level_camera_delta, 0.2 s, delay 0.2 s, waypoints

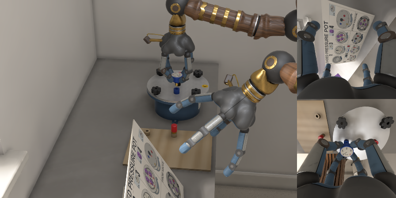R 87 897 1630, 0 100 0, 80 0 60, 37, tips 0 -27 178, 29 1 178, 1 29 179, -28 0 178. L 126 787 1077, -65 76 1, 45 36 82, 195, tips 0 110 179, 110 0 179, 0 -110 179, -110 0 179. Base. Camera 1078, -1 52 85, 100 2 0

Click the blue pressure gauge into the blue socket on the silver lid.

R500507499500502500486t500534478i455500468m499451464r547499466 L500500500r500500500 B500500500
